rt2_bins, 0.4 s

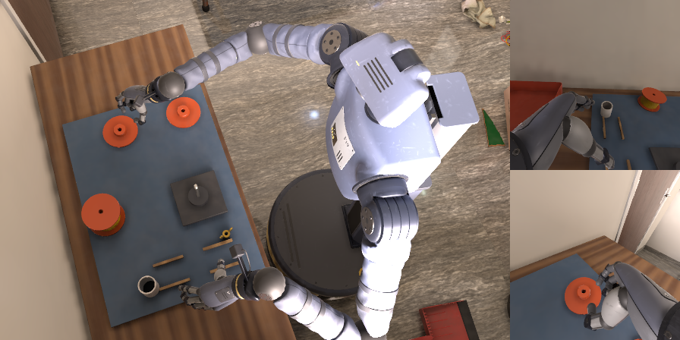R 671 -282 899, 36 33 -87, 65 -76 -1, 22, tips 16 21 110, 16 73 110, 6 44 73, -10 40 65, -21 39 59. L 506 249 1001, 29 -54 -79, -88 -47 0, 96, tips 15 12 123, 21 -106 124, 4 -106 125, -13 -107 122, -28 -104 102. Base. Camera 430 505 2355, -7 -36 -93, -99 16 1

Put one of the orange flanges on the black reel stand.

0 154 123 106 123 132 113 173 128 126 125 128 131 127 128 128 129 128 128 129 128 128 129 128 128 128 128 128 128 0 128 128 128 128 128 128 128 128 128 128 128 128 128 128 128 128 128 128
